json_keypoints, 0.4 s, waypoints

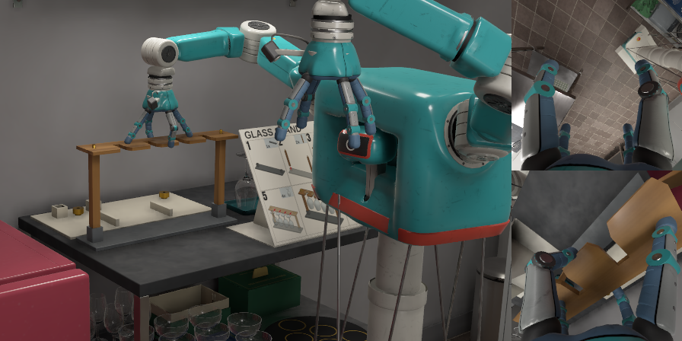R 356 -524 239, -2 -2 -100, 23 -97 1, 73, tips 0 -43 123, 93 0 112, 0 43 123, -85 0 118. L 437 397 436, 0 0 -100, 0 -100 0, 126, tips 0 73 123, 73 0 123, 0 -73 123, -73 0 123. Base. Camera 1047 1418 656, -43 -87 -23, -90 43 3
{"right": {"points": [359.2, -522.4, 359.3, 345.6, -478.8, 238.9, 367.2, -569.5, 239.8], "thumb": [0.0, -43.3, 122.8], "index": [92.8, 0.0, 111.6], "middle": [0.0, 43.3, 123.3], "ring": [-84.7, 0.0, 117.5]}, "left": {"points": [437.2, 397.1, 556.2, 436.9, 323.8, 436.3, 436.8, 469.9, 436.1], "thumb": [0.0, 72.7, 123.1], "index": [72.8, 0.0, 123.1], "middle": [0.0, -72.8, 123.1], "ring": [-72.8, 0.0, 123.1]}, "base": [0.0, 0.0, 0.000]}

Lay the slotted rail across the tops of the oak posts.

{"right": {"points": [348.1, -528.9, 358.8, 335.9, -492.2, 238.7, 354.1, -568.3, 239.0], "thumb": [0.0, -12.8, 113.4], "index": [88.7, 0.0, 114.6], "middle": [0.0, -0.1, 105.8], "ring": [-81.6, 0.0, 119.5]}, "left": {"points": [435.5, 398.3, 556.2, 435.4, 325.2, 436.2, 435.3, 471.3, 436.2]}, "base": [-0.2, 0.0, 0.000]}
